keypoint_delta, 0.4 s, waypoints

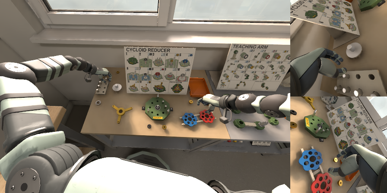R 305 515 271, 0 100 1, -54 -1 84, 26, tips 13 12 105, 12 66 105, 5 36 62, -9 34 56. L -264 568 511, 1 100 0, -85 0 -53, 19, tips 12 -23 104, 20 -55 105, 5 -55 105, -8 -34 55. Base. Head 12 56. Camera 636, 0 83 55, 100 0 0

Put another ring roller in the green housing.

R500500500503500496498500504t500499500i500500500m500500500r500500500 L474528514495499497502500502t500499500i500499500m500500500r500500499 B500500500
